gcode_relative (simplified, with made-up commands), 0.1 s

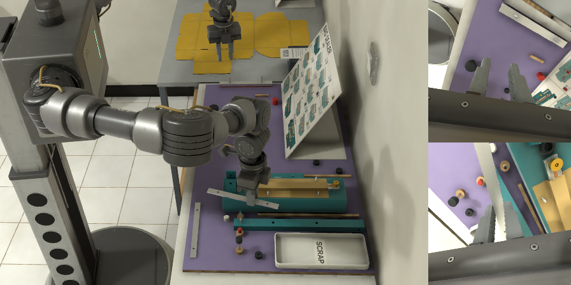R 532 -299 932, -1 0 -100, 41 91 0, 15. L 510 340 985, 0 0 -100, 99 11 0, 28. Base. Camera 428 -1270 1973, 1 76 -65, 100 -6 -6

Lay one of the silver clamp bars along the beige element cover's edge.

T1 G91 G1 X25.8 Y5.1 Z-0.4 A-0.1 B0.2 C4.0 S0.3
